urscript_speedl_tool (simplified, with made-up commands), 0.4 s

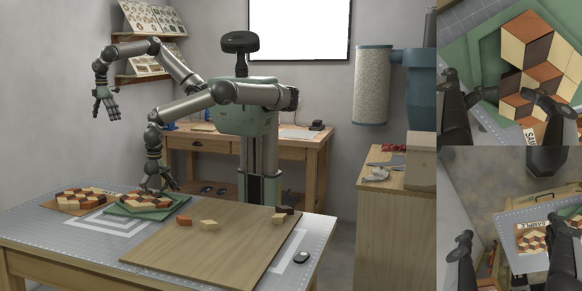R -550 298 1888, 0 100 0, 82 0 -57, 126, tips 0 -75 145, 23 74 147, 0 74 147, -23 74 147. L -263 560 1526, 0 100 0, -79 0 -62, 32, tips 0 27 129, 23 -91 138, 0 -23 131, -23 -87 141. Base. Camera 1570, -1 23 97, 100 2 0

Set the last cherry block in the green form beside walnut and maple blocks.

right: speedl(in_tool([0.000, -0.001, 0.000, 0.00, 0.00, 0.00]), a=5)
right: rq_move(0)
right: set_thumb([0.000, 0.000, 0.000])
right: set_index([0.000, 0.000, 0.000])
right: set_middle([0.000, 0.000, 0.000])
right: set_ring([0.000, 0.000, 0.000])
left: speedl(in_tool([0.138, 0.019, -0.056, 0.01, -0.01, 0.15]), a=5)
left: rq_move(169)
left: set_thumb([0.000, 0.006, 0.000])
left: set_index([0.000, -0.016, -0.017])
left: set_middle([0.000, -0.008, 0.000])
left: set_ring([0.000, -0.026, -0.021])
set_base([0.000, 0.000, 0.000])
